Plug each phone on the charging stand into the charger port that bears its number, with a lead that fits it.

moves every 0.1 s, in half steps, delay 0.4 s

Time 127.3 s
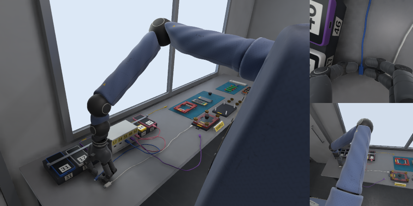C526 R444681416491600499591508460016t500480658i515518659m485519660e509529481

Ri500496501m500495500
Rt500504500i500496501m500495500
Rt500498500i500496501m500499500
Rt500498500i500496501
Ri500496501
Ri500496500
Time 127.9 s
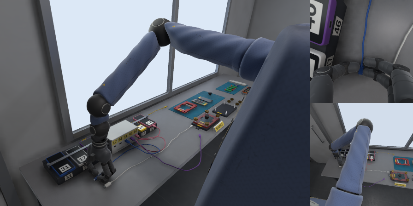C526 R444681416491600499591508460006t500485659i515513659m485514661e509529481

Ri500496501
Ri500496501
Ri500496501
Rt500502499i500500499m500498499
Rt500505498i500499499m500497498
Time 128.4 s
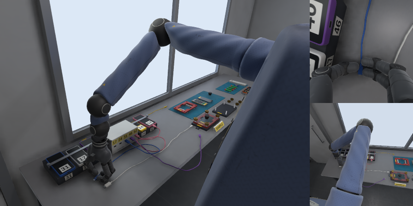C526 R444681416491600499591508460005t500483659i515507660m485513660e509529481

Rm500496498
hold
hold
R501496498500502500500
R501490498
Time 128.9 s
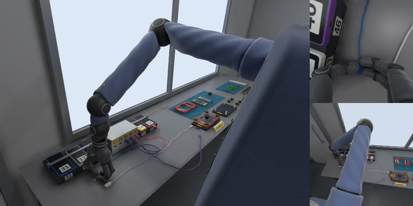C526 R444681416490600499591508460003t500484658i515506659m485513660e509529481

R501484498
R501478498t500503499m500497499
R501474498
R501474498
R501478498t500504498
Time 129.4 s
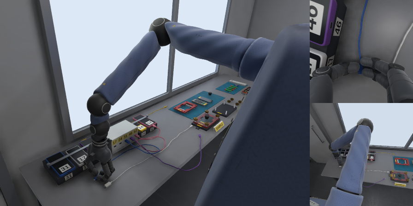C526 R444679416490600499591508459003t500484659i515506660m485512660e509528482

hold
Rm500497499
Ri500497499
hold
R499500496501500498500
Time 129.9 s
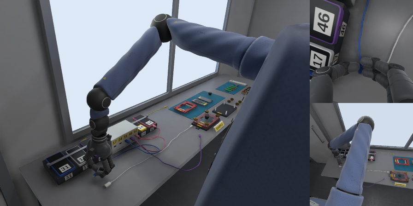C526 R444674417490600499591508459003t500484659i515506660m485512660e511525482

R499506496502500494500i500497498
R499512497501498490500t500505498m500496498
R499516497502498488500
R499518497501500490500
R499520497502500494500
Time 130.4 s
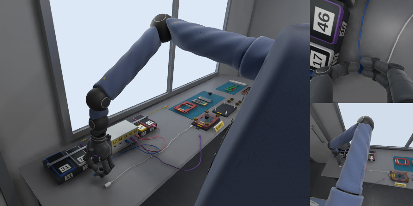C526 R444675416492600499591507459003t500484659i515506661m485512660e509525481

R501514498501500496500i500496498
Rt500505497
R501504498
hold
hold
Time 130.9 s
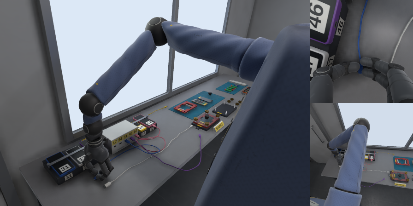C526 R443679416500600500591500460002t500485659i515506661m485512660e505528477

hold
Rt500504498i500497498m500497499
Rt500500498i500503498m500501499
Rt500496499i500510499m500505500
Rt500495500i500511499m500506500
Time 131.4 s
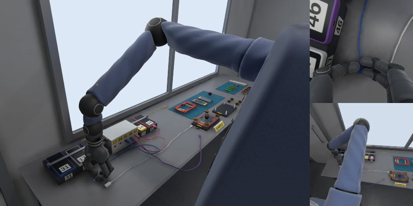C526 R444680416499600500591501460002t500485659i515507661m485512660e505529477

Rt500494501i500509500
Rt500495501
Rt500495501
Rt500495501
R495490502
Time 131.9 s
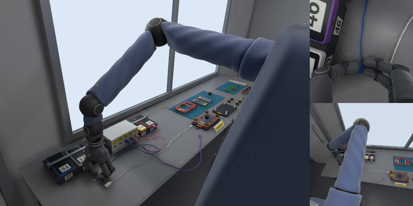C526 R444680416499600500591501460012t500482658i515517660m485518660e505529477

R495476502t500495500e504482501
R497468501e503478499
R501470496t500501500e503482499
R501476496t500503500
hold
R501496498
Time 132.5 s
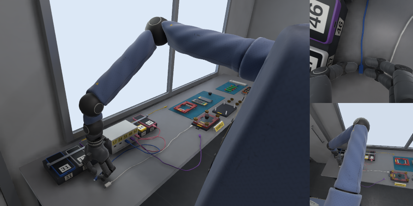C526 R443677417500600500591500459019t500477659i515519660m485518660e505526477

hold
hold
R501506496500500506500
R501514496500500511500
R501520498500500513500
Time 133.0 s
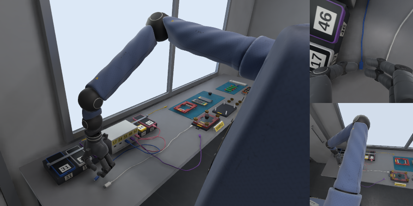C526 R444673416500600500591500459017t500479659i515519660m485518660e506524477

R498522499498500512500
R500522500499500508500
R501518498
hold
R499500496
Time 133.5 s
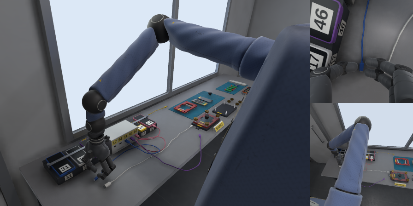C526 R443677416493600500591506460017t500479659i515519660m485518660e509528481

hold
Ri500501502
hold
hold
R499500497
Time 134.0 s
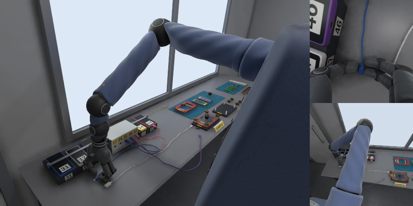C526 R444680416491600499591508459016t500479659i515518659m485518660e509530481

Ri500502502
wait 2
Rt500505500i500496501m500495500
hold
Rt500505500i500496501m500495500
Rt500504500i500496501m500495500
Rt500499500i500496501m500499500
Ri500496501
Ri500495500
Rt500501499i500501500m500498499
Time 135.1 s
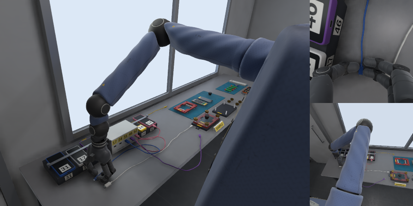C526 R443681416491600499591508459007t500484659i515514659m485514660e508530481

Rt500504499i500500499m500497499
Rt500504498
R501500498i500499500m500497499
hold
R501496498t500503499
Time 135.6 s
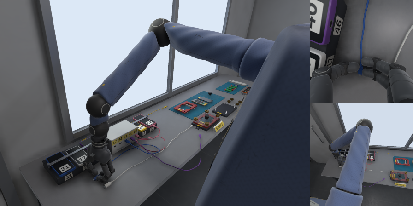C526 R443681416491600499591508459005t500483658i515509659m485513660e509530481

R501490498
R499484497
R499478497t500504498i500498499m500496498
R501474498
R501472496
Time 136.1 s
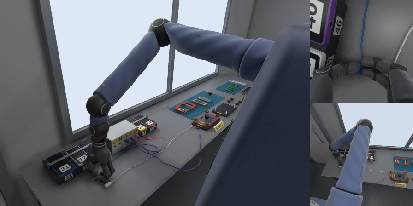C526 R443680416491600499591508459004t500485658i515510660m485513660e509529481

R501478496e504484501
hold
hold
hold
hold
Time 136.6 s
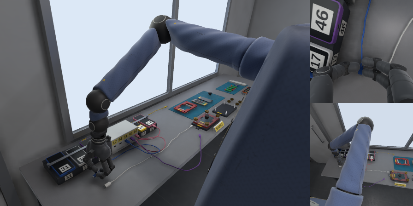C526 R443674416490600499591509460004t500485658i515509660m485513660e510525482

Rm500495498
Rt500505497i500497498m500494497
hold
Rt500506497
hold
hold
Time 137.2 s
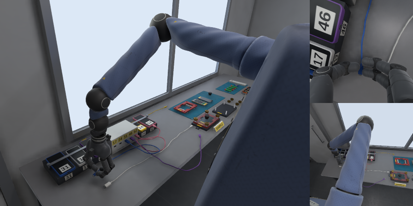C526 R443674416490600499591508459004t500485658i515509660m485513660e510524481

R499502497501498496500
R499508497501498492500
R499514497502500488500
R499518497502500488500
R499520497501500492500
R501518498501500496500
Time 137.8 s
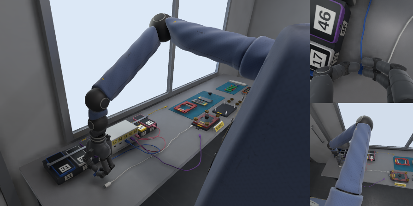C526 R443675416493600499592506460003t500485658i515509659m485513661e508525480

R503510497
R501504498
hold
hold
Rt500504498i500498499m500494498
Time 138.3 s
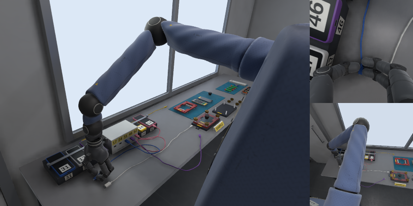C526 R444680416499600501592501460003t500485658i515509659m485513661e505528477

Rt500500499i500502500m500499499
Rt500496500i500508500m500504499
Rt500494500i500509500m500505499
Rt500494501m500506500
Rt500494501m500503501
Rt500494500m500501500
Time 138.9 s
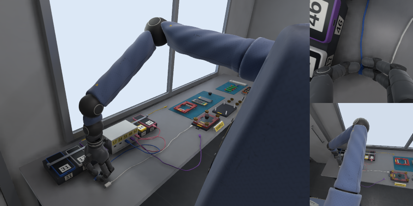C526 R444680416499600501592501460004t500485658i515510660m485513661e504529477

Rt500494500
R495490502t500495501
R493476502
R496468501t500497501
R501468498t500501500
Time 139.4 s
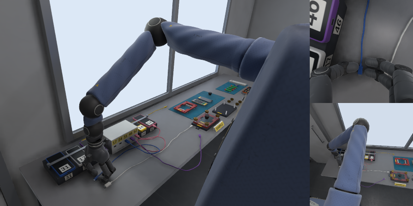C526 R444680416499600501592501460015t500481658i515519660m485519660e504529477

R503476497t500503500
R501488496e502492501
Re496498494
hold
hold
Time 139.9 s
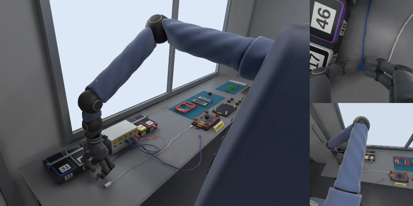C526 R443674416500600500592500460019t500477659i515519660m485519660e506524477

R501506498499502504500
R503512497499504510500
R503520499498504512500
R501522498498504512500
R503520499
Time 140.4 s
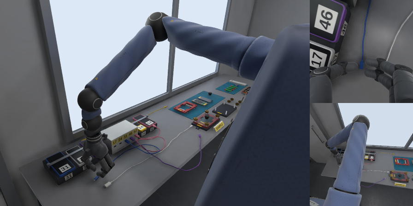C526 R443674416500600500592501460017t500480659i515519660m485519660e506524477

R501518496
R499510496
hold
Ri500501501
hold
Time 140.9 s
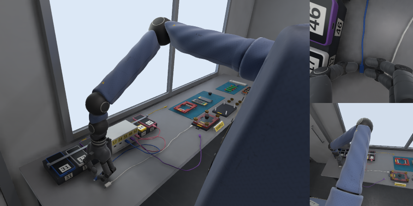C526 R444680416491600499590507457017t500480659i515519660m485519660e509530481

Rt500504500i500497501m500496500
Rt500505500i500496501m500495500
R500500500t500505500m500495500
Rt500504500i500496501m500495500
Rt500499500i500496501m500499500
Ri500496501
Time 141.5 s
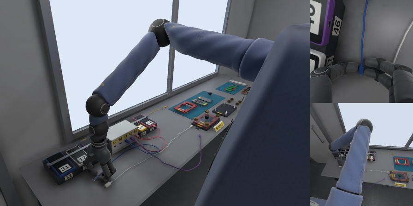C526 R443680416491600499590507457011t500483659i515516659m485516660e509530481

Ri500495500
Ri500495501m500501500
Rt500503499i500500499m500498499
Rt500505498i500500499m500497499
Rm500496499
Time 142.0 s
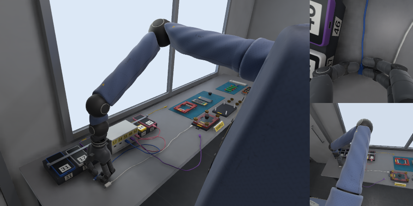C526 R443681416491600499590507457006t500483659i515510660m485514660e509530481

hold
hold
R501494498
R501486498
R501480498
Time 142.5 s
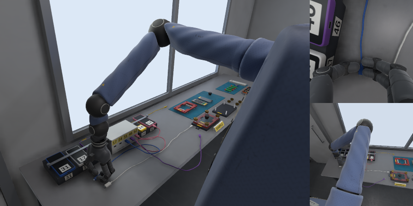C526 R443681416491600499590507457004t500485658i515509659m485513660e509530481

R501476496
R499474496
R499474497e503480499
R501482498
hold
